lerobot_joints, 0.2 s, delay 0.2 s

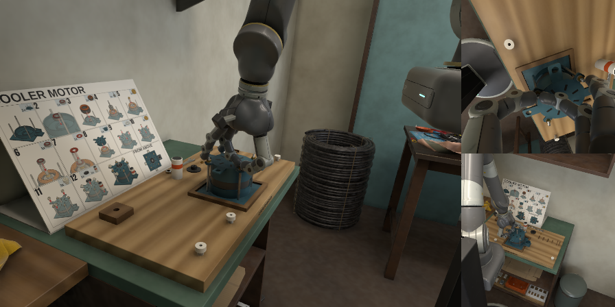R joints -25 37 -18 131 7 10 26, 473 10 117, 11 -15 -98, 88 -44 16, 3, tips 0 -14 157, 30 95 176, 0 12 161, -30 98 175. Torso joints 884. Camera 305 635 379, 28 -90 -34, -95 -32 6
{"j1.pos": -24.6, "j2.pos": 36.9, "j3.pos": -18.3, "j4.pos": 131.2, "j5.pos": 7.0, "j6.pos": 10.0, "j7.pos": 25.5, "grip.pos": 2, "thumb_x.pos": 0.0, "thumb_y.pos": -14.2, "thumb_z.pos": 157.4, "index_x.pos": 30.3, "index_y.pos": 95.1, "index_z.pos": 176.3, "middle_x.pos": 0.0, "middle_y.pos": 11.7, "middle_z.pos": 160.8, "ring_x.pos": -30.3, "ring_y.pos": 98.1, "ring_z.pos": 175.0, "t1.pos": 883.6}

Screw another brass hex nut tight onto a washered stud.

{"j1.pos": -31.0, "j2.pos": 38.6, "j3.pos": -25.1, "j4.pos": 131.5, "j5.pos": 32.8, "j6.pos": 10.8, "j7.pos": 55.0, "grip.pos": 0, "thumb_x.pos": 0.0, "thumb_y.pos": -6.8, "thumb_z.pos": 153.5, "index_x.pos": 30.3, "index_y.pos": 95.5, "index_z.pos": 175.9, "middle_x.pos": 0.0, "middle_y.pos": -2.6, "middle_z.pos": 152.2, "ring_x.pos": -30.3, "ring_y.pos": 94.7, "ring_z.pos": 176.1, "t1.pos": 883.5}
